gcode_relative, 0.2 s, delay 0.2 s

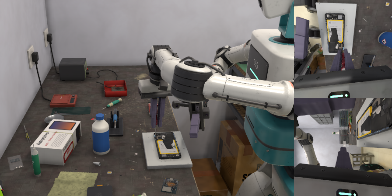R 313 -11 86, 16 99 -5, -17 -3 -99, 0. L 437 -92 78, 3 -10 -99, 95 30 0, 11. Base. Camera 432 973 646, 3 -91 -41, -100 -4 1

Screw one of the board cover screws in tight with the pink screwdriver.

T1 G91 G1 X0.0 Y0.0 Z0.0 A0.0 B0.0 C0.0 S0.5
T2 G91 G1 X-0.3 Y-0.5 Z0.0 A0.0 B-0.1 C25.0 S0.0
